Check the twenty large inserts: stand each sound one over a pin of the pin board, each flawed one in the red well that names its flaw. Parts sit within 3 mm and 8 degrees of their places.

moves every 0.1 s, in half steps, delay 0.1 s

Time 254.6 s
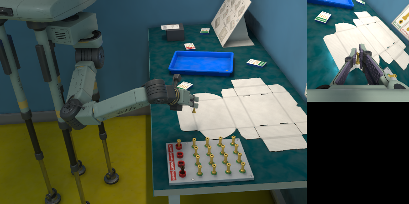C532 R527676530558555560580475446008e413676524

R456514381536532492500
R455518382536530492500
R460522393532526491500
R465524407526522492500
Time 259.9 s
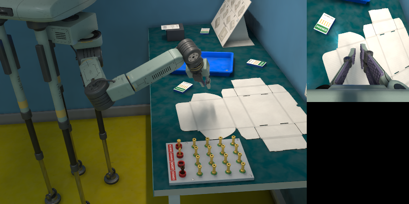C532 R546675572530584546595480475013e445653525

R552506618472470507500
R551508620472470507500
R551508622472468507500
R551512620472468507500
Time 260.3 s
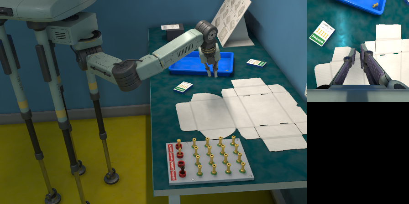C532 R557676598515593533599483501013e470642538

R551516620474470505500
R551522620474470505500
R547526614475470504500
R541530603478472503500
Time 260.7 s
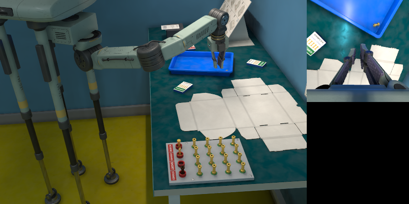C532 R568679623504599516596492526013e492636563

R536534586482478501500
R528538563486484499500
R519540544490488500500
R512538524
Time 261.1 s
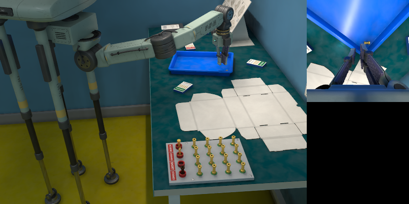C532 R575686642500600502590499543013e503636587

R506528509498498499500
R502516501
R500506500
hold
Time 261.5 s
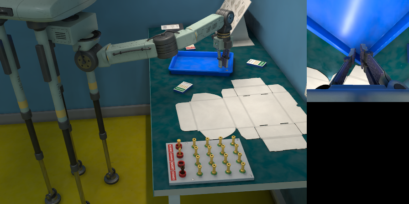C532 R577692645500600500589500546013e505639591

hold
R500508500
R500516500
R500522500
